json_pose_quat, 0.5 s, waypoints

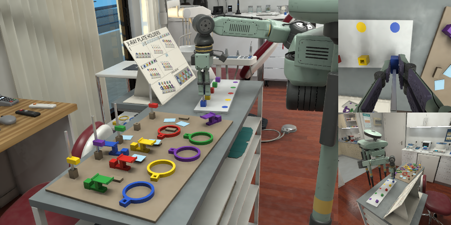R 631 -38 79, 1 -1 -100, -46 89 -1, 15. Base. Camera -137 894 468, 67 -64 -37, -71 -70 -7
{"arm": {"position": [0.631, -0.038, 0.079], "rotation": [0.002, -0.236, 0.972, -0.005], "gripper": 0.015}, "base": [0.000, 0.000, 0.000]}

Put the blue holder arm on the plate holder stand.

{"arm": {"position": [0.631, -0.039, 0.074], "rotation": [0.003, -0.236, 0.972, -0.005], "gripper": 0.009}}
